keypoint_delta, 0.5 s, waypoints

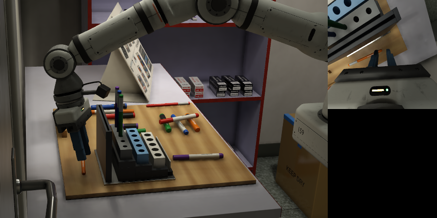R -166 556 1146, 23 97 -8, -18 -4 -98, 23. Base. Camera 630, 2 36 93, 100 -4 0

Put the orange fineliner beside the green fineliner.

R483476594519493446477491466 B500500500
